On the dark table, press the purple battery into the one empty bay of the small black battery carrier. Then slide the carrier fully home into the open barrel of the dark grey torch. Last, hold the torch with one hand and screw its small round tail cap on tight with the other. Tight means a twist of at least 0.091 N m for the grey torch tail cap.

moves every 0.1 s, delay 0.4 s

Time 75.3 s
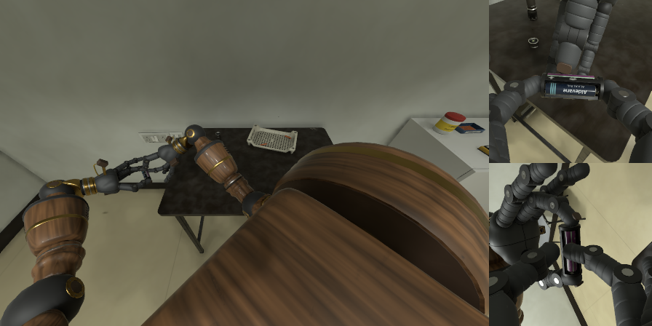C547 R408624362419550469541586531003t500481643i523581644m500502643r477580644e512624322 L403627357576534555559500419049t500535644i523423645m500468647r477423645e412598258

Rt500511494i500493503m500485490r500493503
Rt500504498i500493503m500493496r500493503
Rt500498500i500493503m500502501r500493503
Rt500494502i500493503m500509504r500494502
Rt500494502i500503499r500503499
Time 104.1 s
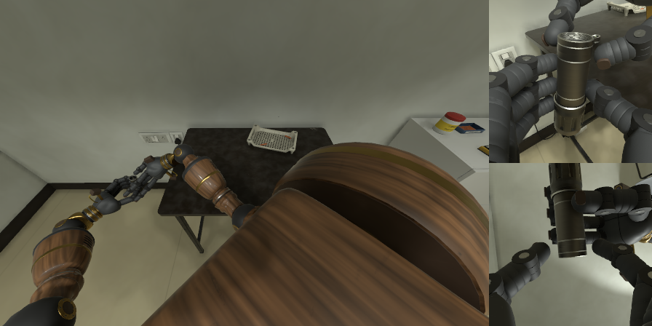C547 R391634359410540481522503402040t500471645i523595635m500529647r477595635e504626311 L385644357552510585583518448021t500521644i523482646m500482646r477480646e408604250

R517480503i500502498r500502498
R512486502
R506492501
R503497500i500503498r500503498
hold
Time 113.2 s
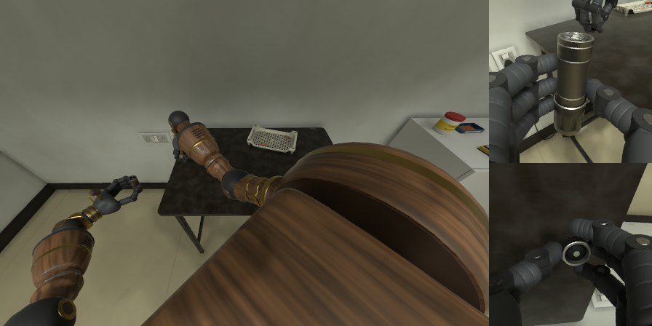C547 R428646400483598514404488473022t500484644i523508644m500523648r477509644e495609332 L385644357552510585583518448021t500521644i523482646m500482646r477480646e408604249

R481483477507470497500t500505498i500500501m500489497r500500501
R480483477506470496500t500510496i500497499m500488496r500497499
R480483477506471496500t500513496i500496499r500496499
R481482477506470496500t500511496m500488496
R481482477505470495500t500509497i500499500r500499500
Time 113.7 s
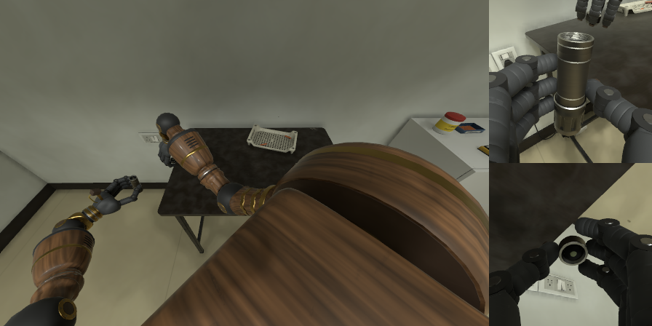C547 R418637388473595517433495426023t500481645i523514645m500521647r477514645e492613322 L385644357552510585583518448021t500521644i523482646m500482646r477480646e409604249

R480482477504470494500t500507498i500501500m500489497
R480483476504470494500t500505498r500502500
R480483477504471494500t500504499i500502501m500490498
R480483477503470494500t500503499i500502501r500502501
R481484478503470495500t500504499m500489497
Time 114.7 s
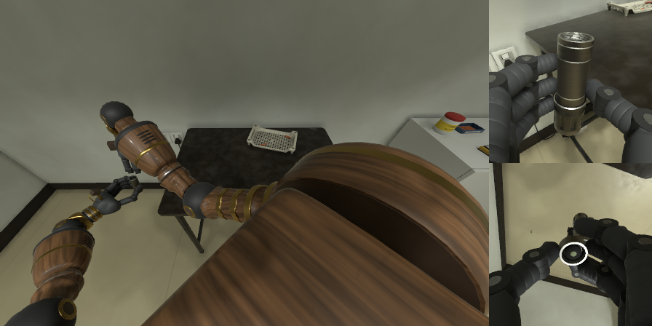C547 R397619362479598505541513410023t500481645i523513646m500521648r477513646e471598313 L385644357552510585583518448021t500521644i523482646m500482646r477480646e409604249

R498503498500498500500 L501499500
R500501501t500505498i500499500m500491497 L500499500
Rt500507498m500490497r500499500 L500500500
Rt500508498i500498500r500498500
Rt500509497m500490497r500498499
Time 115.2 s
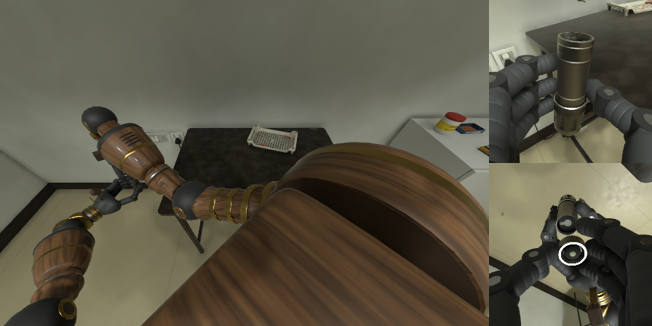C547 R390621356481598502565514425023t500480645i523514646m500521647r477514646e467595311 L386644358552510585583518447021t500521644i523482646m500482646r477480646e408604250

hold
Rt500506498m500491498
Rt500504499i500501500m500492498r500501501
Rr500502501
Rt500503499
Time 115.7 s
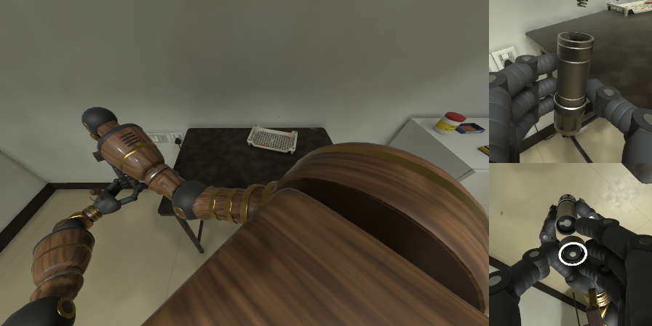C547 R390621356481598502566514426022t500481645i523513646m500521647r477513646e468595311 L386644358552510585583518447021t500521644i523482646m500482646r477480646e408603250

Ri500501500m500493498
R499499498t500503499r500501500
R499499497
R500499498t500504499m500492497
Rt500505498m500491497 L500499500
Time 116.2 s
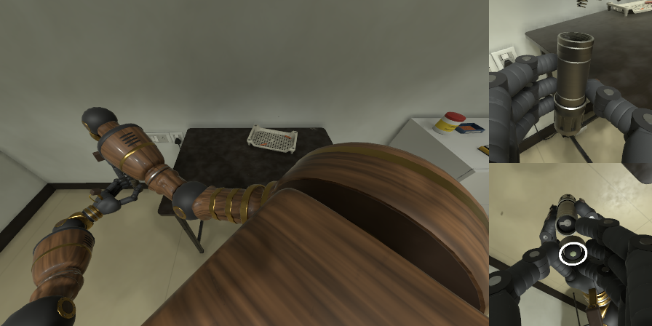C547 R390621356481598502566514426023t500481645i523513646m500521648r477514646e468595311 L386644358552510585583518447021t500521644i523482646m500482646r477480646e408603250

Rt500506498i500499500r500499500
R501500501500500499500
R502505505498500497500t500507498m500491498
R502509509496499495500r500499500
R502509508
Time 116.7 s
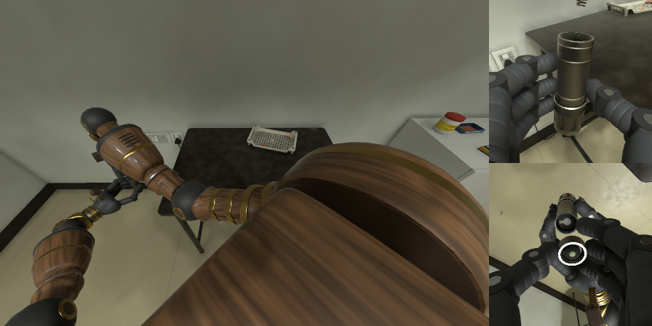C547 R390621355481598502566514426023t500480645i523514646m500521647r477515646e467595310 L385644357552510585583518447021t500521644i523482646m500482646r477480646e409604249

R501507504499500499500t500505498m500492497
R501505501t500504499i500501500m500492498r500501500
Rt500503499m500493498
Rr500502500
Rt500503499i500501500
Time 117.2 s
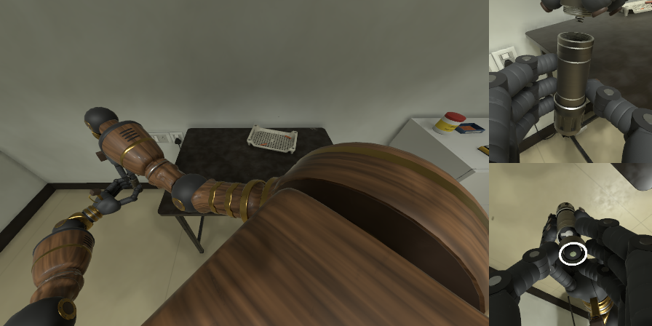C547 R390624358486599498567508426023t500481645i523513646m500521648r477514646e467591314 L385644357552510585583518448021t500521644i523482646m500482646r477480646e409604249

Rt500504499m500492498 Lt500470485i500519492m500519492
R500499499t500506498i500499500m500491497r500499500
Rt500507498m500490497r500498500
hold
hold
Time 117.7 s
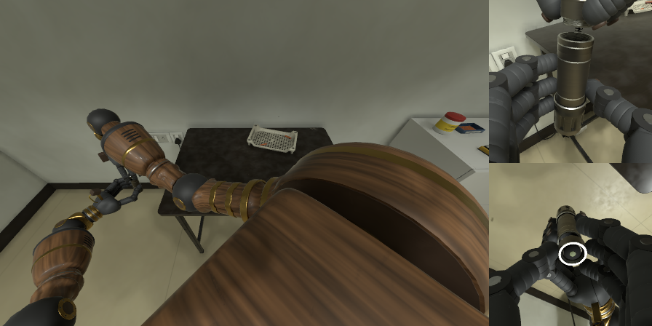C547 R391626359487599498567507426023t500480645i523514646m500521647r477515646e467591315 L385644357552510585583518447021t500521644i523482646m500482646r477480646e409604249

Rt500506498m500492498
R500499501t500505498i500501500m500493498r500501500
Rt500504499
Rt500503499m500493498r500502500
R501500500
Rt500504499
Rt500505498m500491497r500499500
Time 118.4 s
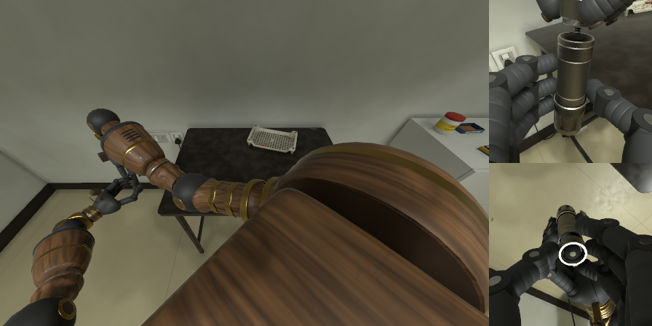C547 R390626359487599498567507426023t500481645i523514646m500521647r477514646e467591315 L385644357552510585583518447021t500521644i523482646m500482646r477481646e409604250

R500499499t500507498i500499500r500498500
R500500498
R498502498
R497503498m500492498
R498502499t500505498
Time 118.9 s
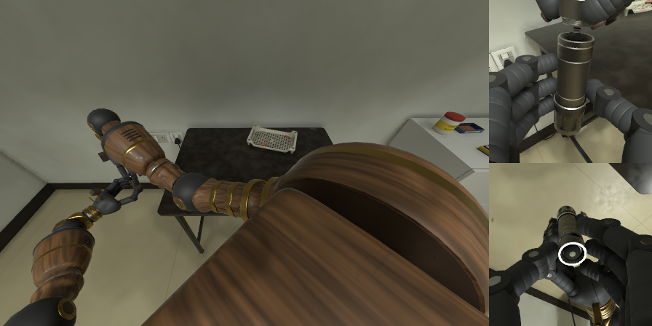C547 R391626359487599498567507426023t500480645i523514646m500521647r477515646e468591315 L386644357552510585583518447021t500521644i523482646m500482646r477481646e409604249

R500501500t500504499i500501500m500493498r500501500
R501502500t500503499
R500502500m500493498r500502500
R501503500
R501502500t500504499m500492498 L501499500
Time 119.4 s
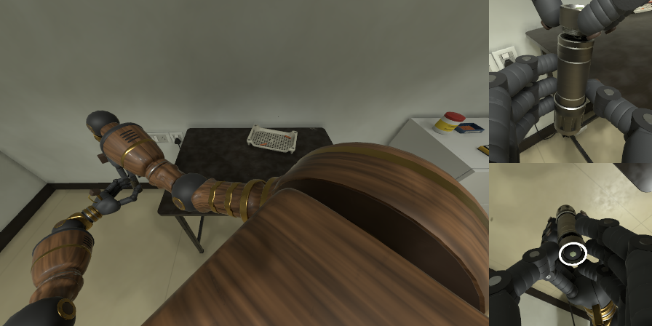C547 R390627358487599498567507426023t500481645i523513646m500521647r477513646e467591315 L385644357551510585583518448021t500521644i523482646m500482646r477481646e408604249

R500502500t500506498i500499500m500491497r500499500
R500501500t500507498r500498500
hold
Rm500490497
Rm500491498
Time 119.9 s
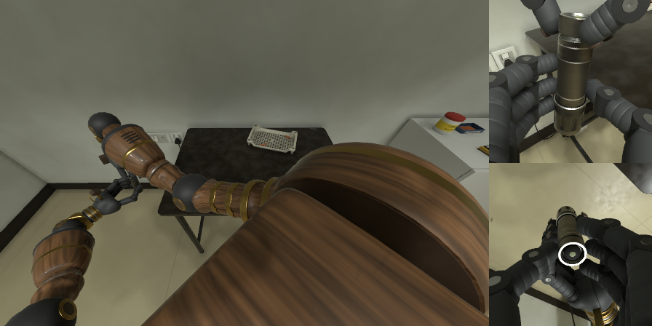C547 R390629358487599498567507426023t500480645i523514646m500521647r477515646e468591315 L385644357552510585583518448021t500521644i523482646m500482646r477481646e409604249

R501500500499504500500t500504499m500492498r500501500
R501500500498511500500i500501500
R501501499497516501500t500503499m500493498 L500499500
R501501499496518501500r500501500
R501500500496518500500
R501499499497518500500t500505499m500491498
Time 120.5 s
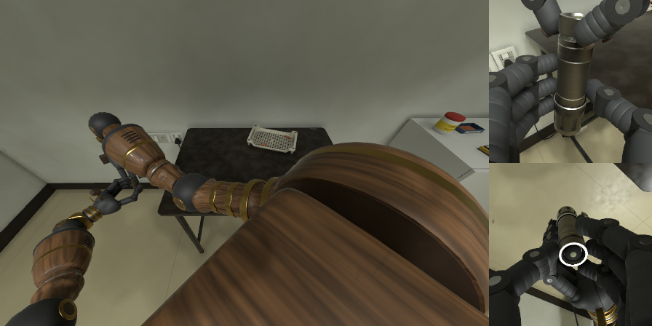C547 R390629359487599498563507423023t500481645i523513646m500521647r477514646e468591315 L386644357552510585583518448021t500521644i523482646m500482646r477481646e409604249

R501500499497518500500t500506498i500499500m500490497r500499500
R501501500496518500500t500507498
R501501501496518500500
R501500500497518501500t500506498m500491498
R501500499497518501500m500492498
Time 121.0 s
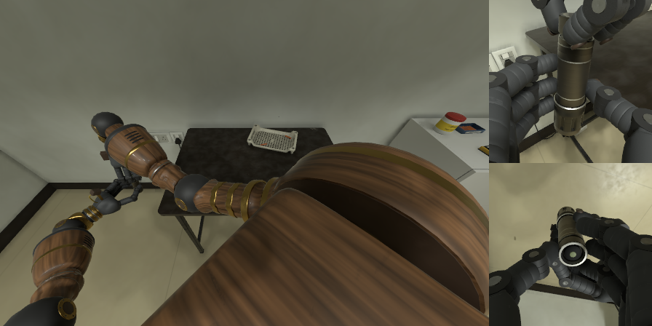C547 R390629359485599496537502407023t500481645i523514646m500521647r477515646e468592315 L385644357552510585583518447021t500521644i523482646m500482646r477481646e408604250

R501500498496517500500t500504499
R501501499496517500500i500501500m500492498r500501500
R500501499497518500500t500503499
R500501499497518500500
R501500499496518501500m500493498
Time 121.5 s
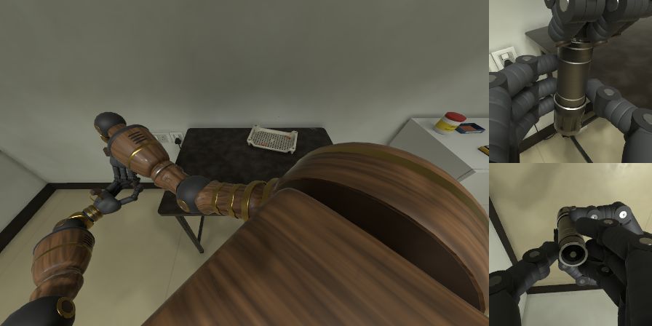C547 R390629359482598495501495400023t500481645i523513646m500521647r477514646e469594315 L386644358552510585583518447021t500521644i523482646m500482646r477480646e408603250

R501500499496517501500t500505499m500491498
R501500499497517500500t500506498i500499500m500490497r500499500
R500500499497518500500
R500500499497518500500
R501500499497518500500m500491498
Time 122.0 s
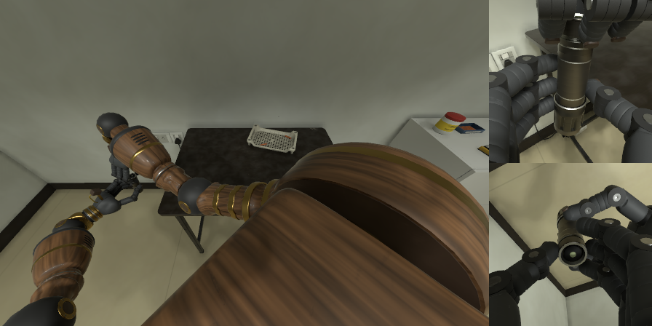C547 R390629358480598495468488406023t500481645i523514646m500521647r477514646e470595315 L386644357552510585583518447021t500521644i523482646m500482646r477480646e409604250

R501500499496518501500
R501500499496517501500t500505499m500492498
R501500500497517500500t500504499r500501500
R500500499497518500500i500501500
R500500499497518500500t500503499m500492498
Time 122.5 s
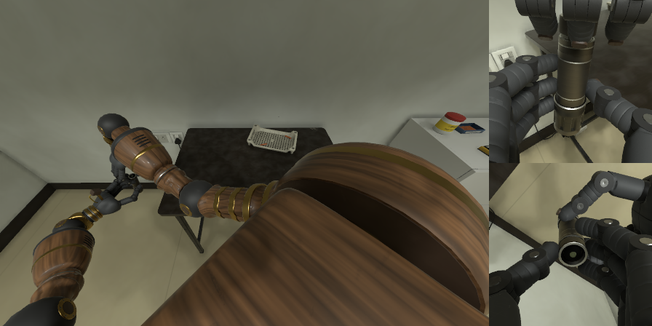C547 R391629358478598496438483423023t500481645i523513646m500521647r477514646e470597313 L386644357552510585583518447021t500521644i523482646m500482646r477480646e409604250

R500500499497517500500m500493498
R501500499496517500500
R501500499496518500500t500504499m500492498
R499501499497518500500t500505498i500499500m500491497r500499500
R499501498497517500500t500506498m500490497
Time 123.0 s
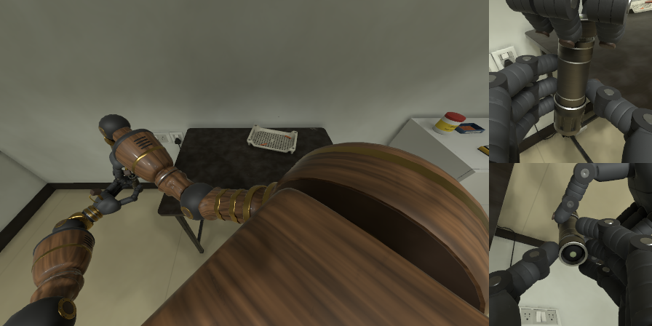C547 R391629358477597497417479449023t500481645i523514646m500521647r477514646e471599312 L386644357552510585583518447021t500521644i523482646m500482646r477481646e409604249

R500500498497517501500m500491497
R501499499497518501500
R501500500497518500500
R501500499496518500500t500505499
R501500499496518500500
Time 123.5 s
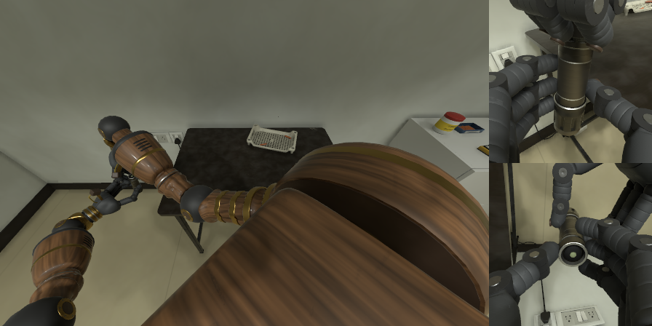C547 R390629357475597499405476480022t500481645i523513646m500521647r477514646e471599311 L385644357551510585583518448021t500521644i523482646m500482646r477480646e409604249

R501500500497517500500
R500500499497517500500t500504499m500492498
R500500499497514500500t500503499i500501500r500501500
Rt500502499m500493498
Ri500502500r500502500
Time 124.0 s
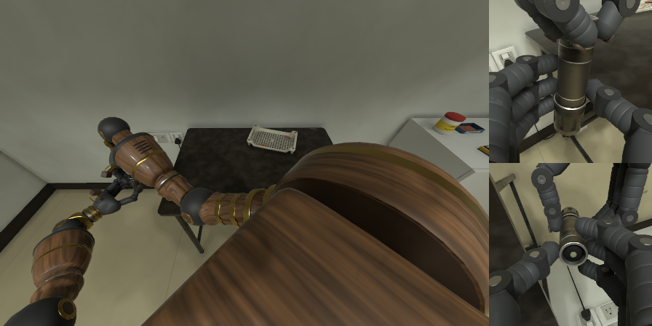C547 R390629357475597501404475515023t500481645i523513646m500521647r477514646e471601309 L385644357552510585583519447021t500521644i523482646m500482646r477480646e409604249

hold
Rt500505499i500499500m500491498r500499500
Rt500502499i500499500m500495499r500499500
Rt500500501m500500501 Li500518493
Rt500498500i500502500m500502500r500502500
Rt500497500i500504500m500503500r500504500
Rt500495499i500505500m500503499r500505500
Rt500494499i500508500m500505499r500507500
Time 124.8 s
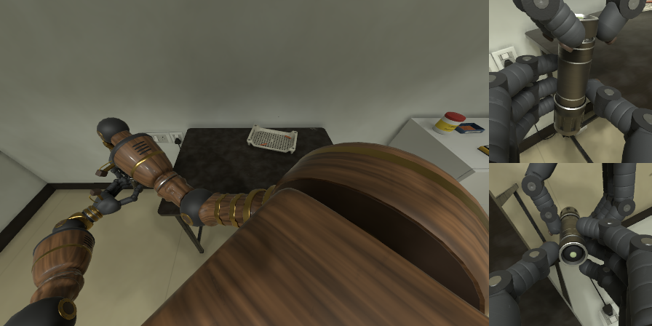C547 R390629357475597502408475530024t500481645i523514646m500522647r477514646e471601309 L386644357552510585583519447021t500521644i523482646m500482646r477481646e409604249

Rt500495500i500507501r500507501
Rt500497500m500501500
Rm500497500
Ri500502500
Ri500501500
hold
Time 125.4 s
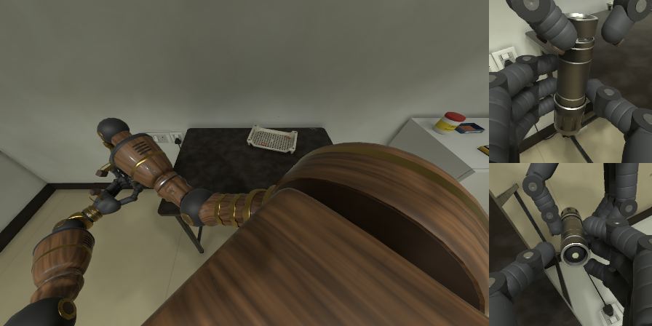C547 R390629357475597502408476530035t500475645i523521646m500527647r477521646e471601309 L385644357552510585583518448021t500521644i523482646m500482646r477481646e409604249

R501498499500500499500
R500498501500500498500
R499499503499500496500
R499499503499500495500
R499498501502490497500
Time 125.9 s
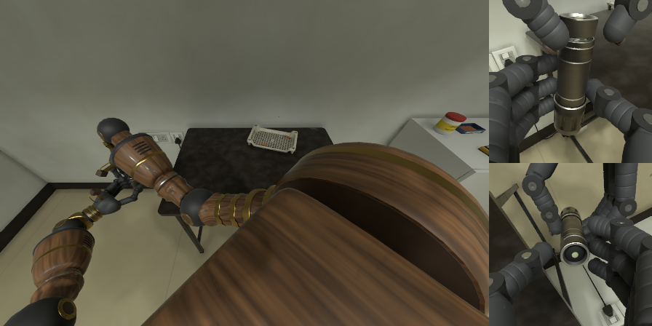C547 R390629357475597502408476530034t500474645i523524647m500525647r477524647e471601309 L385644357552510585583518448021t500521644i523482646m500482646r477481646e409604249

R500499499506470498500
R500499499508457499500
R499499499509453500500
R500500500509452500500
R500500500509452499500
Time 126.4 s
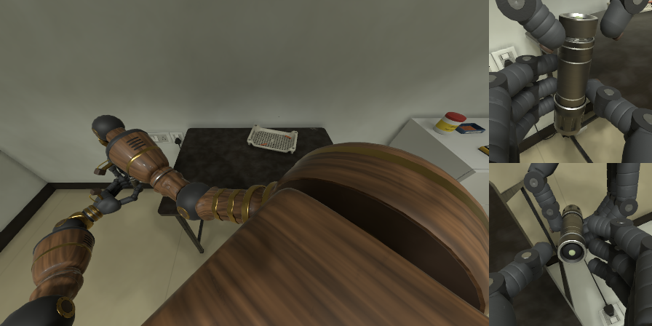C547 R390629358481598501405481525033t500474645i523524647m500525647r477524647e469597311 L386644358552510585583518447021t500521644i523482646m500482646r477481646e408603250

R500499500509452499500
R500499499509452499500
R501500499510453499500
R501499500510453500500
R500499500509452499500
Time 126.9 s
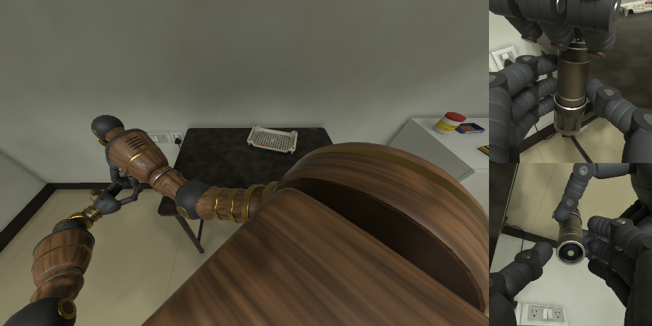C547 R390629358481598501421485441033t500474645i523524647m500525647r477524647e469596312 L386644357552510585583518447021t500521644i523482646m500482646r477481646e409604250

R500499500509452499500
R500500499509453499500
R500500499509453499500
R500499500507463500500
R501499500504482500500
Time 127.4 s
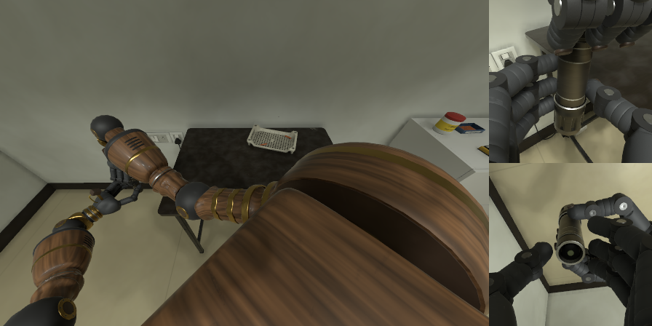C547 R390629358482598501498501400033t500474645i523524647m500525647r477524647e469596311 L385644357552510585583518447021t500521644i523482646m500482646r477481646e409604250

hold
R500500499500500500500
hold
R500499500t500505500i500495500m500495500r500495500
hold
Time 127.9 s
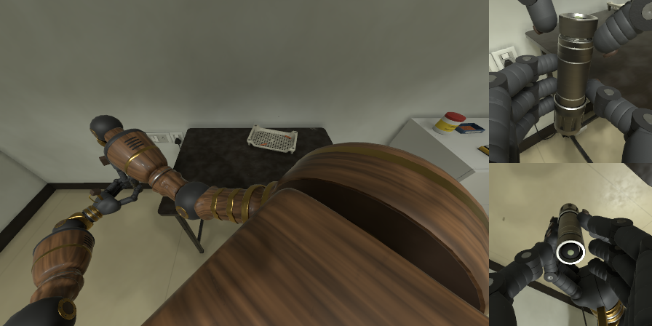C547 R390629358482598502563513423033t500474645i523524647m500525647r477524647e469596311 L385644357552510585583518447021t500521644i523482646m500482646r477481646e409604250

Rt500505500i500495500m500495500r500495500
Rt500505500i500495500m500495500r500496500
R501499499t500504499i500499500m500498500r500498500
R499500499t500510496i500496498m500495498r500495498
Rt500517493i500493497m500491496r500493497
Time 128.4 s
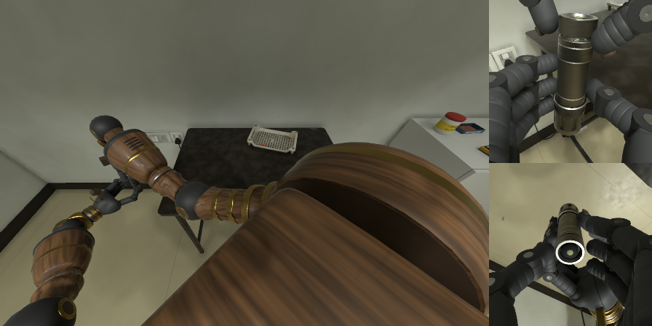C547 R390629358482598502563513423028t500476645i523521647m500522647r477521647e469596311 L386644357552510585583518447021t500521644i523482646m500482646r477481646e409604249

Rt500518492i500493497m500490496r500492497
R501499499498511500500t500517493i500494498m500487496r500494498 Li500517494m500519492
R502499499494532501500t500515494m500485496r500496499
R501499500491546501500
R502499500490551501500i500498500m500484495
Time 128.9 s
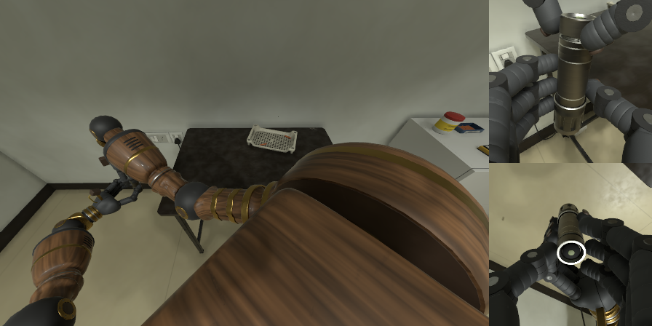C547 R389629358482598502563513423023t500480644i523515645m500521647r477515645e469596311 L385644357552510585583519448021t500521644i523483646m500482646r477480646e409604249

R502499500490551501500m500483495r500499500
R501499499490551501500t500514495
R500499499490551501500
R500499499490551501500t500512496
R500499500490551500500t500511497i500501501m500485496r500501501
